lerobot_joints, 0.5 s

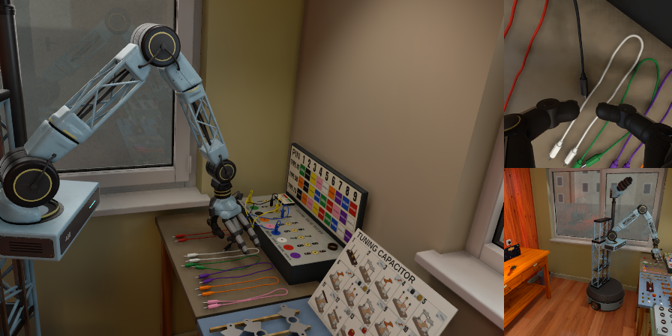R joints -33 41 -3 115 -1 18 73, 600 301 813, 12 2 -99, 74 -67 7, 19, tips 0 -23 158, 30 124 157, 0 20 160, -30 125 157. Torso joints 501. Base. Camera 608 -1118 1631, 4 93 -35, 100 -2 8
{"j1.pos": -32.6, "j2.pos": 40.7, "j3.pos": -2.9, "j4.pos": 115.2, "j5.pos": -1.1, "j6.pos": 17.5, "j7.pos": 73.3, "grip.pos": 13, "thumb_x.pos": 0.0, "thumb_y.pos": -22.7, "thumb_z.pos": 157.6, "index_x.pos": 30.3, "index_y.pos": 123.8, "index_z.pos": 157.0, "middle_x.pos": 0.0, "middle_y.pos": 20.0, "middle_z.pos": 159.7, "ring_x.pos": -30.3, "ring_y.pos": 124.6, "ring_z.pos": 157.0, "t1.pos": 500.7, "forward.pos": 0.0, "left.pos": 0.0, "turn_left.pos": 0.0}

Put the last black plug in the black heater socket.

{"j1.pos": -32.5, "j2.pos": 41.4, "j3.pos": -3.0, "j4.pos": 115.5, "j5.pos": -1.1, "j6.pos": 16.6, "j7.pos": 73.2, "grip.pos": 13, "thumb_x.pos": 0.0, "thumb_y.pos": -22.3, "thumb_z.pos": 157.7, "index_x.pos": 30.3, "index_y.pos": 124.1, "index_z.pos": 156.6, "middle_x.pos": 0.0, "middle_y.pos": 20.7, "middle_z.pos": 159.9, "ring_x.pos": -30.3, "ring_y.pos": 124.8, "ring_z.pos": 156.5, "t1.pos": 500.7, "forward.pos": 0.0, "left.pos": 0.0, "turn_left.pos": 0.0}
